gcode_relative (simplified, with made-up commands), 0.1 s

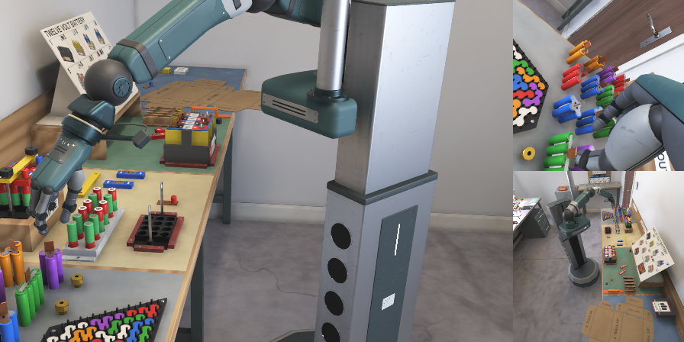R -43 761 996, 19 8 -98, -39 92 0, 17, tips 15 25 124, 15 69 125, 7 44 74. Base. Camera -884 1055 1431, 71 -60 -37, -63 -77 4

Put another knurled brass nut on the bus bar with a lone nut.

G91 G1 X0.6 Y0.2 Z-21.1 A0.0 B0.0 C0.0 S16.5
